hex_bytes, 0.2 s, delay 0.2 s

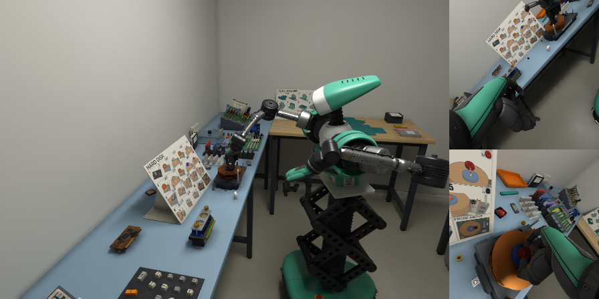R 14 673 1420, 0 100 -1, -30 1 95, 11, tips 15 28 107, 19 64 108, 7 44 65, -9 41 57, -21 41 52. L 245 541 901, 1 100 0, 87 -1 -49, 38, tips 15 -10 125, 15 -83 126, 6 -43 74, -10 -40 66, -22 -39 59. Base. Camera 762, -1 37 93, 100 2 0

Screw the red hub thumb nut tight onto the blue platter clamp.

7FA8038007EB7F9C66FFF8008008008008008008008008008008008007FC80D7F6800800800800800800992800800800800800800800800800800800800800800800800800800
